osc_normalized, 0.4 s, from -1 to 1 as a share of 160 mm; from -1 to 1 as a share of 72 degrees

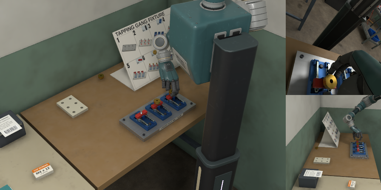R 341 -26 83, -4 2 -100, -100 6 4, 36, tips 15 21 124, 24 72 125, 7 72 125, -10 40 66, -22 39 60. Base. Camera -883 628 1159, 72 -30 -62, -39 -92 0

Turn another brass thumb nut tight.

[-0.013, 0.009, 0.001, -0.006, -0.006, 0.663, 0.30, 0.000, 0.000, 0.000, 0.000, -0.008, 0.000, 0.000, -0.019, 0.000, 0.000, 0.000, 0.000, 0.000, 0.000, 0.000, 0.000, 0.000, 0.000]
